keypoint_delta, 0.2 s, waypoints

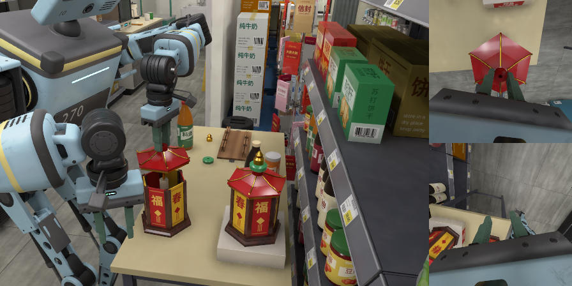R -178 460 534, 0 100 0, -95 0 -31, 39. L -134 440 874, 0 100 0, -44 0 -90, 27. Base. Camera 701, 1 44 90, 100 -2 0

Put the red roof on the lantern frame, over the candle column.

R500500500 L500505500512501524488500476 B500500500
